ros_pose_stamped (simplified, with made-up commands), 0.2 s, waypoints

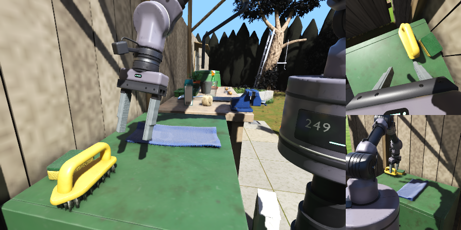R 597 -234 103, 27 6 -96, 56 -82 11, 65. Camera 727 156 251, -51 -82 -26, -85 53 -1
pose: {position: {x: 0.5966, y: -0.2340, z: 0.1027}, orientation: {x: 0.944, y: 0.298, z: 0.141, w: 0.013}}
gripper: {position: 0.0654}

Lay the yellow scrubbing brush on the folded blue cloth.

pose: {position: {x: 0.6491, y: -0.2333, z: 0.1064}, orientation: {x: 0.923, y: 0.342, z: 0.174, w: 0.016}}
